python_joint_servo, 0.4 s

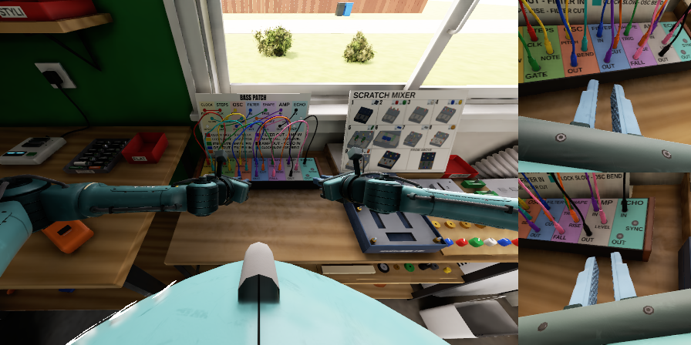R joints 71 65 -98 126 15 -44 73, 485 -194 140, 75 28 -61, 35 -94 0, 17. L joints 66 39 -94 121 12 -64 77, 483 54 134, 74 -30 -60, -38 -93 0, 17. Torso joints 371. Base. Head 0 46. Camera 110 0 560, 70 0 -72, 0 -100 0
right.servo_j([1.231, 1.136, -1.713, 2.195, 0.270, -0.776, 1.273])
right.gripper.move(0.017)
left.servo_j([1.146, 0.684, -1.635, 2.113, 0.212, -1.117, 1.347])
left.gripper.move(0.017)
torso.move(0.371)
base.move(0.000, 0.000, 0.000)
head.move(-0.001, 0.802)

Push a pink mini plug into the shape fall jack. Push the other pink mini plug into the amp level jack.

right.servo_j([1.186, 1.184, -1.692, 2.375, 0.192, -0.977, 1.382])
left.servo_j([1.137, 0.905, -1.643, 2.330, 0.169, -1.212, 1.421])
torso.move(0.370)
head.move(-0.001, 0.800)
